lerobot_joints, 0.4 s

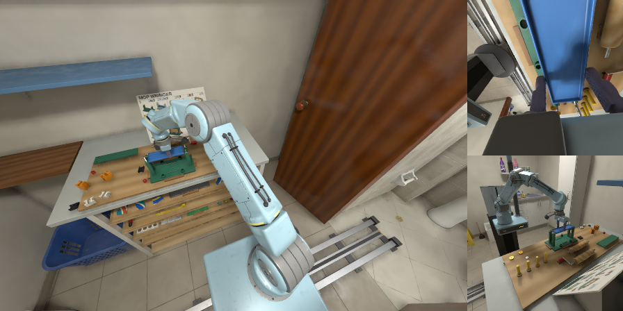R joints -15 48 18 74 -36 70 -73, 630 262 996, 4 0 -100, 100 0 4, 57. Torso joints 553. Base. Camera 16 156 1542, 65 -25 -72, -35 -94 0
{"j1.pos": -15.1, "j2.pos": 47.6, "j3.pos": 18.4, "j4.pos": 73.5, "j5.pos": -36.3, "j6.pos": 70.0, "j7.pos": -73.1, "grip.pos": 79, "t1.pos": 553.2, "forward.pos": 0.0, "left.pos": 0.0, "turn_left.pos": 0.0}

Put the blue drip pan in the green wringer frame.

{"j1.pos": -15.1, "j2.pos": 48.0, "j3.pos": 18.3, "j4.pos": 73.9, "j5.pos": -36.2, "j6.pos": 69.1, "j7.pos": -72.6, "grip.pos": 66, "t1.pos": 553.1, "forward.pos": 0.0, "left.pos": -0.2, "turn_left.pos": 0.0}
